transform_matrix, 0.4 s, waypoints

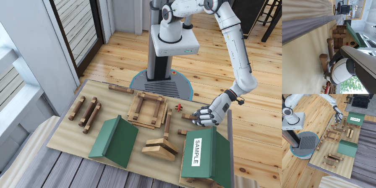R 687 19 36, -28 -71 -64, 93 -37 0, 5, tips 21 47 176, 22 85 178, 9 62 99, -14 57 88, -30 57 79. Base. Camera 1177 -322 872, -63 7 -77, 10 99 0
matrix: 0.232 0.930 -0.284 0.687 0.597 -0.367 -0.714 0.019 -0.768 -0.004 -0.640 0.036; gripper: 0.005; thumb: 0.021 0.047 0.176; index: 0.022 0.085 0.178; middle: 0.009 0.062 0.099; ring: -0.014 0.057 0.088; little: -0.030 0.057 0.079
base: 0.000 0.000 0.000

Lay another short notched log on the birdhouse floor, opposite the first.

matrix: 0.232 0.930 -0.284 0.687 0.597 -0.367 -0.714 0.017 -0.768 -0.004 -0.640 0.049; gripper: 0.000; thumb: 0.022 0.062 0.172; index: 0.024 0.071 0.173; middle: 0.009 0.062 0.093; ring: -0.014 0.058 0.082; little: -0.030 0.058 0.074
